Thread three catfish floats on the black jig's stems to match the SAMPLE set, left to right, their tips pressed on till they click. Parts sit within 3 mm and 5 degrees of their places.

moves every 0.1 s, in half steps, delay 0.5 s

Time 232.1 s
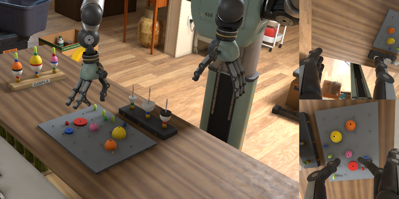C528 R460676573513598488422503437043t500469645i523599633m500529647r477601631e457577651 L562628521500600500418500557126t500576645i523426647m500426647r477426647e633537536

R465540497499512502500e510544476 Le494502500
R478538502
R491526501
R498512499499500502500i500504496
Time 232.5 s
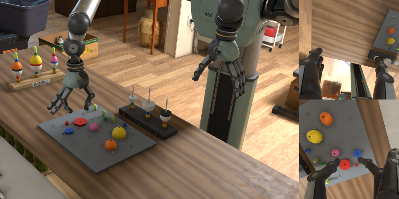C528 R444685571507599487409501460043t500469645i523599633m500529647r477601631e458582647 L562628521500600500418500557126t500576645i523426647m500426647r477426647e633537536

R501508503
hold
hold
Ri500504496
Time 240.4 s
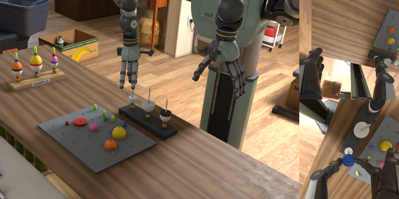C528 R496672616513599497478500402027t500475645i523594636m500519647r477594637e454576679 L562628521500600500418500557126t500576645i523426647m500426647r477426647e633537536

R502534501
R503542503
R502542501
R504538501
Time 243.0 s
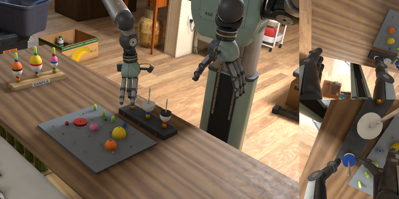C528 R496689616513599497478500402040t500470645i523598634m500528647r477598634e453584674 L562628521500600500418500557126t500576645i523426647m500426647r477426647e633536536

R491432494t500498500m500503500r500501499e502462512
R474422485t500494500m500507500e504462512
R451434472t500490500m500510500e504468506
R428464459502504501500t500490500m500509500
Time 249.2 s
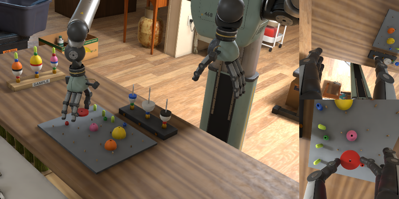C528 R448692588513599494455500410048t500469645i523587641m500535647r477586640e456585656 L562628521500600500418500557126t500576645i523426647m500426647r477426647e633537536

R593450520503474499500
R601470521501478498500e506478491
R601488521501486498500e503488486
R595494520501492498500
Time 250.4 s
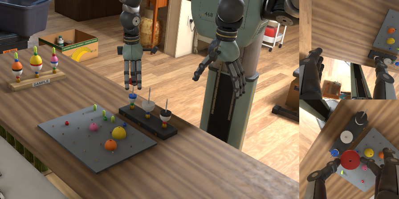C528 R499662599514599499495500400048t500469645i523587641m500535647r477586640e456568661 L562628521500600500418500557126t500576645i523426647m500426647r477426647e633537536

hold
hold
R499500502
hold
hold
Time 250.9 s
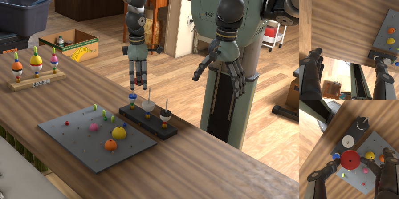C528 R502662599514599500495500400048t500469645i523587641m500535647r477586640e457569660 L562628521500600500418500557126t500576645i523426647m500426647r477426647e633537536

hold
R525500503
R548504504
R554510504
R548514504e506502468
R527516502
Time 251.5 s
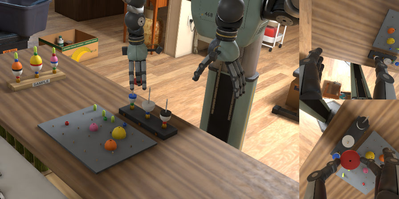C528 R502662599514599500495500400048t500469645i523587641m500535647r477586640e456569660 L562628521500600500418500557126t500576645i523426647m500426647r477426647e633537536

R510514502
R501514503
R499514502
R502520501
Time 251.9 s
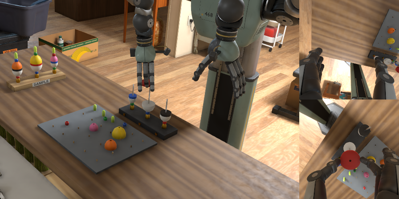C528 R511664600514599500495500400048t500469645i523587641m500535647r477586640e457569655 L562628521500600500418500557126t500576645i523426647m500426647r477426647e633537536

R504528501
R504540501
R501550503
R501552503
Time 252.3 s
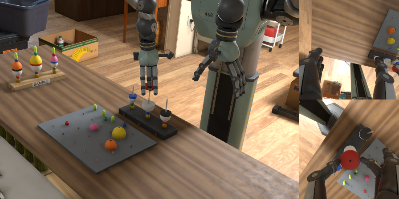C528 R513668600514599500495501400048t500469645i523587641m500535647r477586640e458571652 L562628521500600500418500557126t500576645i523426647m500426647r477426647e633537536

R501548503e499526491
R501536503e502516490
R504520501
R501508503
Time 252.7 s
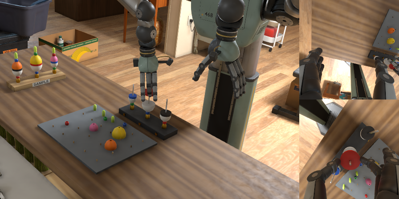C528 R513675600514599500495501400048t500469645i523587641m500535647r477586640e458575650 L562628521500600500418500557126t500576645i523426647m500426647r477426647e633537536

R501502503
hold
hold
Rt500502500m500496500
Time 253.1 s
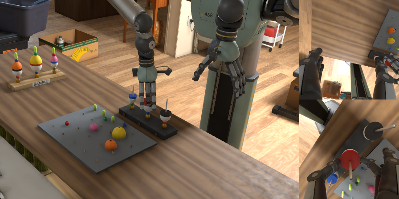C528 R513685600514599500495501400048t500469645i523587641m500535647r477586640e458581648 L562628521500600500418500557126t500576645i523426647m500426647r477426647e633537536

Rt500499500m500499500
Rm500501500
Rt500499500
Rt500499500m500501500
Rt500498500m500501500
Rt500494500i500501499m500505500r500501499
Rt500490500i500508495m500507500r500508495
Ri500512492m500505500r500509494
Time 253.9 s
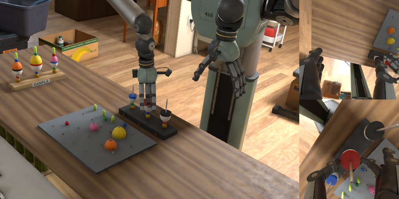C528 R513686600514599500495501400051t500468645i523587641m500537647r477586640e458581648 L562628521500600500418500557126t500576645i523426647m500426647r477426647e633537536

Ri500512491m500502500r500509494
Rm500499500r500507495
Rt500498500m500498500
R502492501i500504496r500504497
R502480501i500504496r500504497
R501462503i500506494
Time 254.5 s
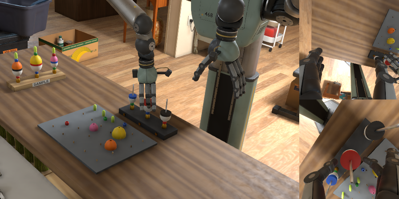C528 R513686600514599500495501400065t500460645i523596635m500543647r477593636e458581648 L562628521500600500418500557126t500576645i523426647m500426647r477426647e633537536

R501446503i500507494r500503498
R499430497t500503500i500505496m500497500
R492416488t500505500m500495500
R478424468500502500500e507452503
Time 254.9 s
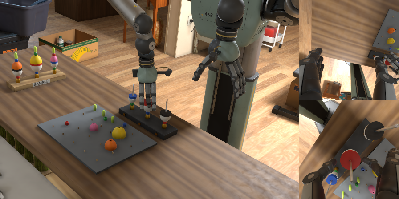C528 R513685600514599500495500400065t500458645i523598634m500541647r477599632e458581648 L562628521500600500418500557126t500576645i523426647m500426647r477426647e633537536

R463450442t500501500m500498500e510466487
R450478424502506501500t500505500i500499501m500493499r500498502e513484467
R447498417502510501500t500501500i500500499m500498500r500499500e516498455
R445514416500514500500t500503500m500496500e517508453
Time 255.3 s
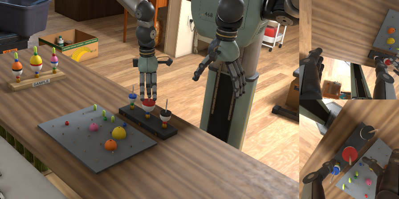C528 R512672599514599499495500400063t500459645i523602630m500540647r477603629e458575651 L562628521500600500418500557126t500576645i523426647m500426647r477426647e633537536

R447524421499518502500t500501500i500501499m500501500r500501499
R450532424499520502500i500504496r500504496
R451542427497520501500i500504496r500504496
R454556432497520501500r500504496
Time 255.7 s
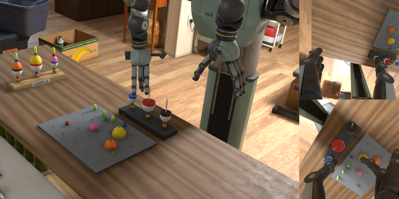C528 R503662586514599499491501400054t500463645i523602630m500534646r477602630e460568649 L562628521500600500418500557126t500576645i523426647m500426647r477426647e633537536

R458564438499518502500i500504497
R461568441499518502500e528544445
R466568446497516501500i500503497e534544447
R475564460497512501500i500501499
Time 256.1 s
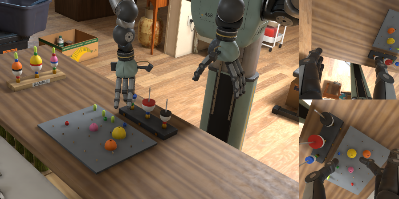C528 R492669568514599498478501403052t500464645i523600631m500534647r477600632e463571638 L562628521500600500418500557126t500576645i523426647m500426647r477426647e633537536

R484556474
R490544487499502502500
R495528496
R500514500
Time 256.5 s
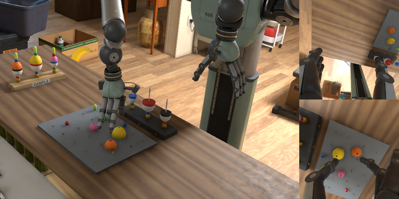C528 R483682554514599496465501406053t500464645i523603629m500535646r477599632e469580627 L562628521500600500418500557126t500576645i523426647m500426647r477426647e633537536

hold
hold
R501498503
hold
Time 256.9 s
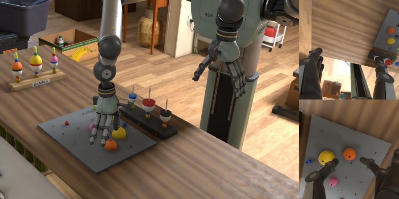C528 R479694548513599496461501408053t500464645i523603629m500535646r477599632e474588620 L562628521500600500418500557126t500576645i523426647m500426647r477426647e633537536

R501504503
R500516504
R500528504
R501534503
R503534503
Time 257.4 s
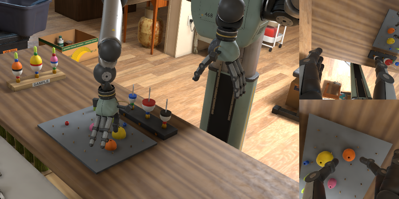C528 R479695548513599495461501408053t500464645i523603629m500535646r477600632e475590619 L562628521500600500418500557126t500576645i523426647m500426647r477426647e633537536

R501528503
R501520503
R501512503
R501506503
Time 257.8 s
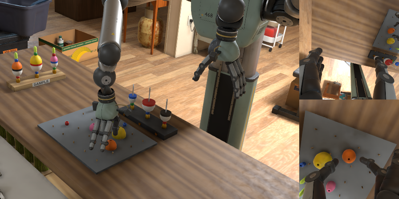C528 R479700549513599495461501408053t500464645i523603629m500535646r477600632e475592619 L562628521500600500418500557126t500576645i523426647m500426647r477426647e633537536

hold
hold
Rt500502500m500499500r500503497
Rt500505500m500495500
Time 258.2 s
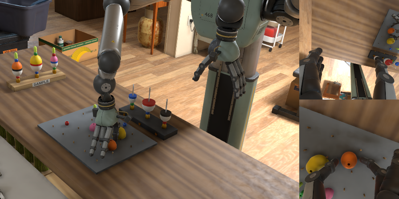C528 R479705548513599495461501408053t500464645i523603629m500535646r477600632e477597617 L562628521500600500418500557126t500576645i523426647m500426647r477426647e633537536

hold
Rt500505500
Rt500505500m500495500
Rt500505500m500495500
Rt500506500m500495500
Rt500506500m500495500
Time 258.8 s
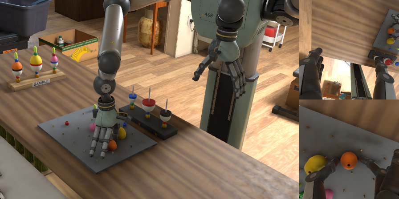C528 R479706548513599495461501408049t500466645i523603629m500533646r477599632e477597617 L562628521500600500418500557126t500576645i523426647m500426647r477426647e633537536

Rt500502499i500499501m500498499
Rt500505498i500496504m500493498r500501499
Ri500494505r500499501
Rt500506499i500494505r500497502
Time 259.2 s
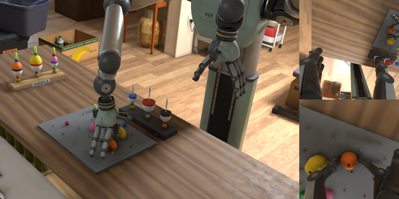C528 R479706549513599495461501408041t500469645i523603629m500528647r477599633e477597617 L562628521500600500418500557126t500576645i523426647m500426647r477426647e633537536

Ri500494505r500498502
Ri500494505r500498502
Rr500496503
Ri500498501r500498502
R501494503
R501486503
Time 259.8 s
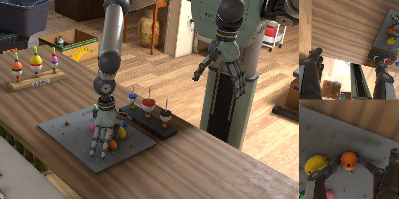C528 R479706549513599495461501408039t500470645i523599632m500527646r477597634e477597617 L562628521500600500418500557126t500576645i523426647m500426647r477426647e633537536

R501472503
R501454503e495470502
R507436509500498500500e488456508
R518424516500494500500e483450515
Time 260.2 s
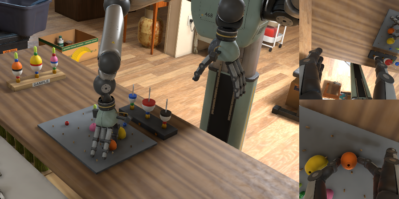C528 R479706549513599495461501408038t500470645i523593638m500527646r477592638e477597617 L562628521500600500418500557126t500576645i523426647m500426647r477426647e633537536

R531420525500486500500e481446520
R542416536500480500500
R548418541500476500500
R551422544501472498500
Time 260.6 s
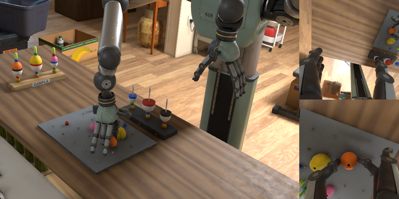C528 R479701549513599495461500408038t500471645i523589640m500527646r477593637e476593618 L562628521500600500418500557126t500576645i523426647m500426647r477426647e633537536

R557426546501470498500
R561434548503472499500
R567452554503476499500e495466517
R573474561501480498500e497478514
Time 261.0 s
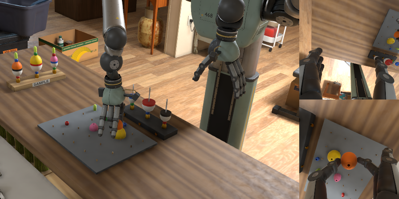C528 R485684553513599496470500405038t500471645i523589640m500527646r477593637e470581625 L562628521500600500418500557126t500576645i523426647m500426647r477426647e633537536

R574488562501486498500
R570496556
R559498547500498500500
R548498541
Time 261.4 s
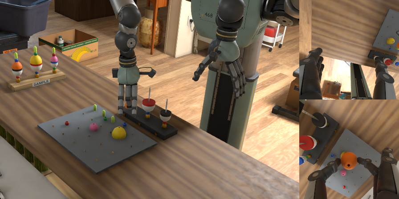C528 R497668563514599498491500400038t500471645i523589640m500527646r477594637e467571631 L562628521500600500418500557126t500576645i523426647m500426647r477426647e633537536

R532498528
R519500516501500498500
hold
R503498503
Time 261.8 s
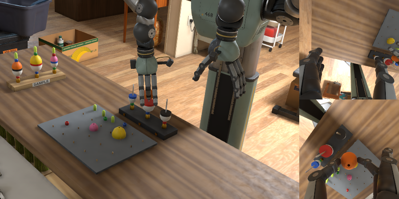C528 R512665576514599500501500400038t500471645i523589640m500527646r477594637e466568635 L562628521500600500418500557126t500576645i523426647m500426647r477426647e633537536

hold
hold
R521502502
R540508503e515500474
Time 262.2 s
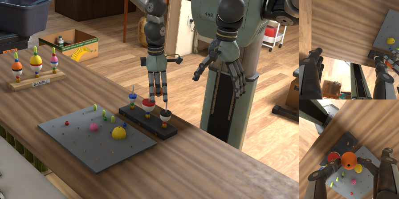C528 R520665582514599500501500400038t500471645i523589640m500527646r477594637e466569635 L562628521500600500418500557126t500576645i523426647m500426647r477426647e633537536

R546514503
R540516501
R523516501
R507514503
R501514503
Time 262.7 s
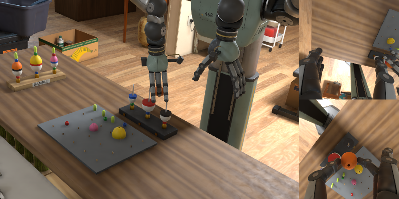C528 R521665582514599500501500400038t500471645i523589640m500527646r477594637e466569634 L562628521500600500418500557126t500576645i523426647m500426647r477426647e633537536

R499514502
R501518503
R501522503
R501532503
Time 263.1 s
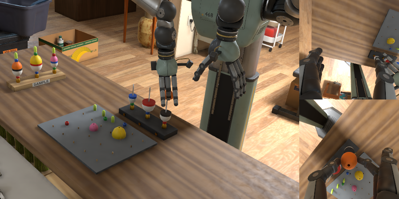C528 R529668582514599500502500400038t500471645i523589640m500527646r477594637e469571628 L562628521500600500418500557126t500576645i523426647m500426647r477426647e633537536

R501540503
R501542503
R501536503
R501526503
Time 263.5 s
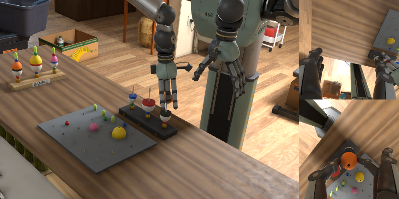C528 R529672582514599500501500400038t500471645i523589640m500527646r477594637e469573627 L562628521500600500418500557126t500576645i523426647m500426647r477426647e633537536

R501516503
hold
R501500503
hold
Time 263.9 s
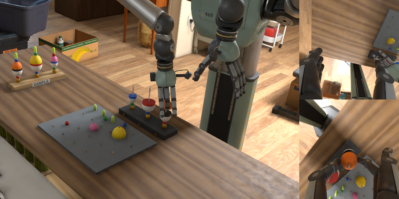C528 R529680582514599501502500400038t500471645i523589640m500527646r477594637e469579626 L562628521500600500418500557126t500576645i523426647m500426647r477426647e633537536

hold
Rt500502500i500503498m500496500
Rt500499500i500501500m500499500
Rm500501500
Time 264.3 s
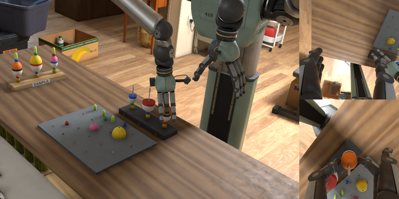C528 R529685582514599500502500400038t500471645i523589640m500527646r477594637e470582625 L562628521500600500418500557126t500576645i523426647m500426647r477426647e633537536

Rt500499500
R501500503t500499500i500499500m500501500
Rt500498500i500498501m500501500e501494498
Rt500496500i500497502m500504500
hold
Rt500497500i500506496r500504497
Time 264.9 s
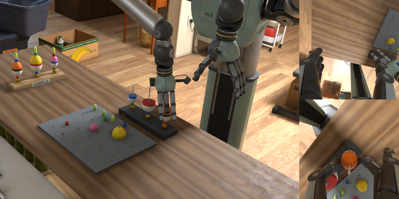C528 R529685582514599500502500400041t500470645i523589640m500529647r477594637e470582625 L562628521500600500418500557126t500576645i523426647m500426647r477426647e633537536

Ri500512492r500506495
R501492503i500510493r500507495
R501480503i500508493
R499462502r500504496
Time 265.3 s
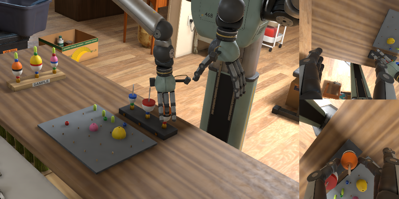C528 R529685582514599500502500400045t500468645i523587641m500531647r477594637e470581625 L562628521500600500418500557126t500576645i523426647m500426647r477426647e633537536

R497444501i500504497r500504497
R486432497t500497500i500506495m500503500
R463426490t500493500m500507500
R438442484500504500500i500504496e486458535
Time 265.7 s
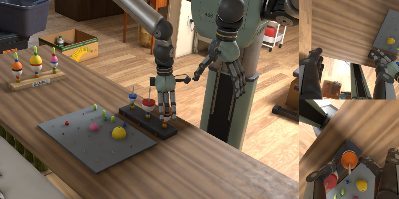C528 R529684582514599500502500400049t500466645i523596635m500533647r477598634e470581625 L562628521500600500418500557126t500576645i523426647m500426647r477426647e633537536

R413472476502510501500i500502498
R403506472502516501500
R403530472500522500500
R413548476500528500500i500501499
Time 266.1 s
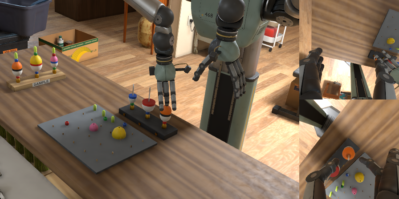C528 R527671581514599500502500400051t500465645i523599632m500534647r477603629e469574628 L562628521500600500418500557126t500576645i523426647m500426647r477426647e633537536

R420562479499530502500
R432568482499528502500e497538497
R443572486499524502500
R455568489499518502500
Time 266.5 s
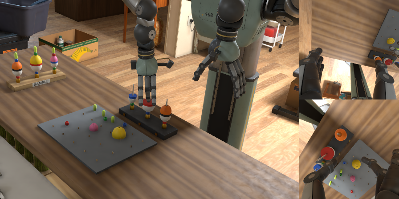C528 R509667576514599499492501400062t500460645i523602630m500539647r477603629e465570636 L562628521500600500418500557126t500576645i523426647m500426647r477426647e633537536

R471560493497510501500
R484544496497504501500
R494528500
R499514502
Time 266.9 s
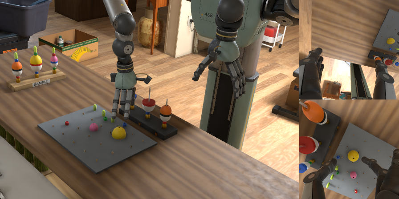C528 R493679571514599497474501404062t500459645i523602629m500539647r477603629e463577638 L562628521500600500418500557126t500576645i523426647m500426647r477426647e633537536

hold
R502500501
hold
hold
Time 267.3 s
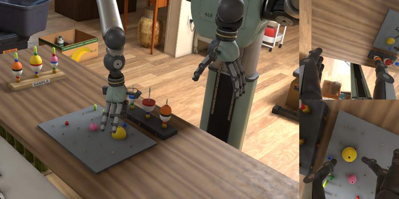C528 R485693569513599495465500406062t500459645i523603629m500539647r477603629e463586636 L562628521500600500418500557126t500576645i523426647m500426647r477426647e633537536

R501510503
R501522503
R501534503
R502540501e510518485
R501538503e510518487
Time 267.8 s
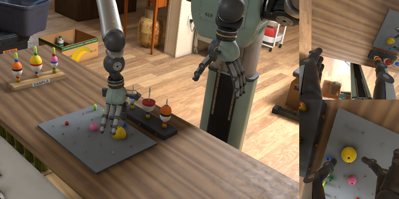C528 R485695569513599495465500406062t500459645i523603629m500539647r477603629e463587636 L562628521500600500418500557126t500576645i523426647m500426647r477426647e633537536

R502524501
R501516503
R499508502
R501502503
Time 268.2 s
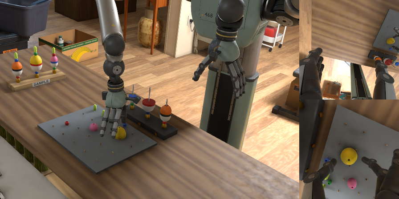C528 R485699569513599495465500406062t500459645i523603629m500539647r477603629e464590635 L562628521500600500418500557126t500576645i523426647m500426647r477426647e633537536

hold
R502500501t500502500m500498500
Rt500505500m500495500
hold
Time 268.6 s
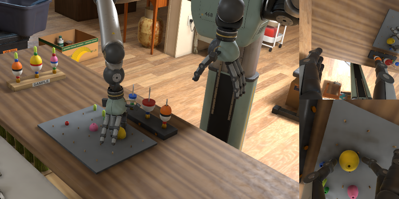C528 R485706569513599495465500406062t500459645i523603629m500539647r477603629e465593634 L562628521500600500418500557126t500576645i523426647m500426647r477426647e633537536

Rm500495500
Rt500505500m500495500
Rt500505500m500495500
Rm500495500
Rt500506500m500495500
Rm500495500
